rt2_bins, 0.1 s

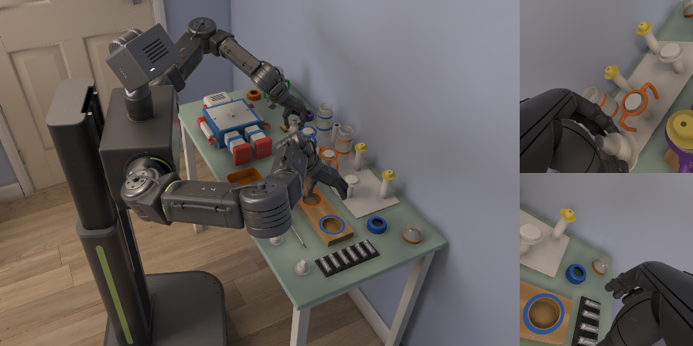R 519 -86 202, 0 0 -100, 100 0 0, 80, tips 13 -7 104, 18 86 105, 3 86 106, -11 86 102, -23 85 87. L 489 251 186, 0 0 -100, -100 -4 0, 24, tips 13 -18 105, 21 -55 106, 5 -56 105, -8 -35 47, -18 -35 43. Base. Camera 241 -1026 1147, 8 74 -67, 99 -10 0

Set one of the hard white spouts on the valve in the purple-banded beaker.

0 128 128 128 128 128 128 2 128 128 128 128 128 128 128 128 128 128 128 128 128 128 128 127 116 124 128 128 128 224 128 128 128 128 128 128 128 128 128 128 128 128 128 128 128 128 128 128
